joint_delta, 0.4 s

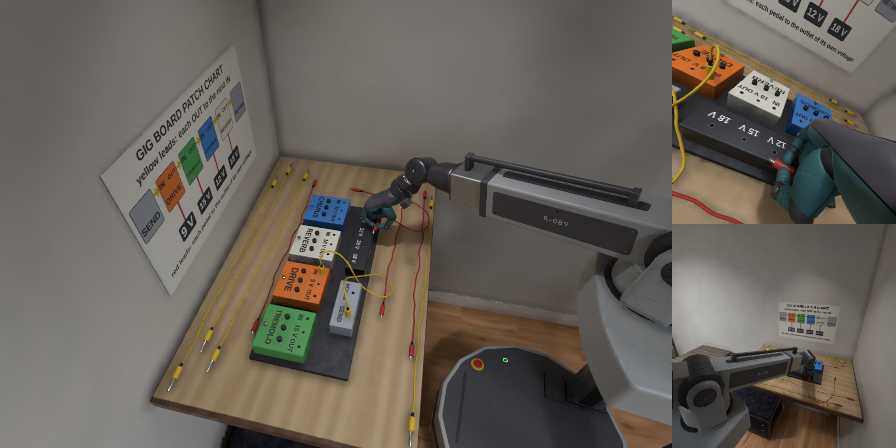R joints 24 76 61 24 -51 -28, 626 -164 74, -9 18 -98, 99 -5 -10, 0, tips 17 38 104, 19 57 104, 7 33 70, -8 29 64, -17 31 56. Torso joints 695. Base. Camera 468 597 902, 24 -65 -72, -94 -34 -1

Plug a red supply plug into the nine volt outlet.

R467513492376499561500t502513491i501491495m500499501r500500499l500500501 B500500500
